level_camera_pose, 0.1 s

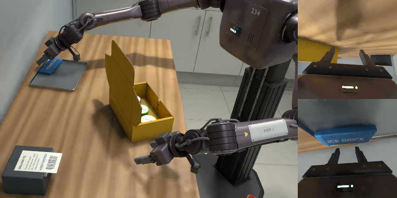R -399 742 1271, -69 71 13, -19 0 -98, 50. L 65 740 738, -62 67 40, -54 0 -84, 80. Base. Camera 784, 6 58 81, 100 -10 0
R400685568431571513481500402050 L516685435438567540446500416080 B500500500

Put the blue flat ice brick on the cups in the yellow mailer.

R401688567430570514480500402050
